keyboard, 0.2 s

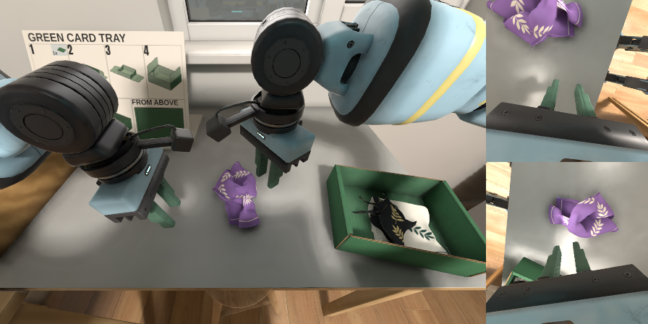R 46 268 225, 1 100 1, -58 0 82, 24. L -130 296 166, 21 98 0, 1 -1 -100, 31. Base. Head 0 46. Camera 1148, 0 72 70, 100 0 0

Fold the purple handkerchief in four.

R> d5 f7 w2 e8
